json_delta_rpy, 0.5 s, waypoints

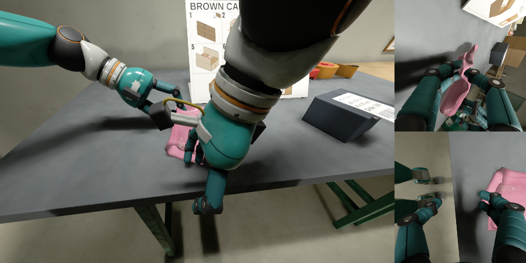R 320 -24 23, 5 28 -96, 100 -2 5, 70, tips 0 -44 145, 12 43 146, -12 43 146. L 504 -2 39, -1 -78 -62, -1 -62 78, 0, tips 0 11 144, 12 -2 147, -12 -1 145. Base. Head -7 40. Camera 192 -10 236, 76 -9 -65, -12 -99 0

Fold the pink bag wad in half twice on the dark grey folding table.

{"right": {"position": {"x": 1.1, "y": -0.4, "z": -6.1}, "rotation": {"roll": 0.1, "pitch": -0.2, "yaw": 0.0}, "grip": 0.56, "thumb": {"thumb_x": 0.0, "thumb_y": 0.1, "thumb_z": -0.1}, "index": {"index_x": 0.0, "index_y": -0.3, "index_z": 0.0}, "middle": {"middle_x": 0.0, "middle_y": 0.4, "middle_z": 0.0}}, "left": {"position": {"x": -0.1, "y": 0.0, "z": 0.7}, "rotation": {"roll": 0.0, "pitch": -0.1, "yaw": 0.0}, "thumb": {"thumb_x": 0.0, "thumb_y": -22.6, "thumb_z": -12.5}, "index": {"index_x": 0.0, "index_y": 20.8, "index_z": -11.6}, "middle": {"middle_x": 0.0, "middle_y": 16.3, "middle_z": -9.4}}, "base": {"forward": 0.0, "left": -0.1, "turn_left": 0.0}, "head": {"pan": 0.1, "tilt": -0.1}}
